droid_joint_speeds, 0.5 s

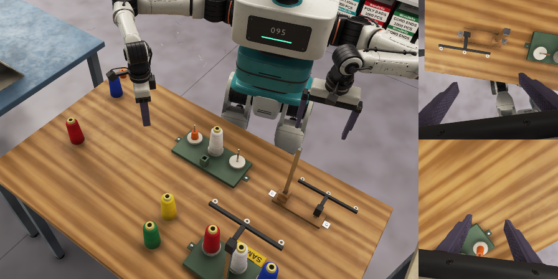R joints 97 71 -92 107 -86 93 -83, 422 -367 181, 0 1 -100, -87 -49 0, 68. L joints 111 49 -89 113 109 -100 66, 392 202 286, 0 0 -100, 0 -100 0, 128. Torso joints 344. Base. Camera 1241 91 1144, -62 -17 -76, -30 95 3

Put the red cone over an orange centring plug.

[-0.07, 0.12, 0.06, -0.67, -0.08, 0.03, -0.47, 0.47, 0.00, 0.00, 0.00, 0.00, 0.00, 0.00, 0.00, 0.00, 0.000, 0.000, 0.000, 0.000]
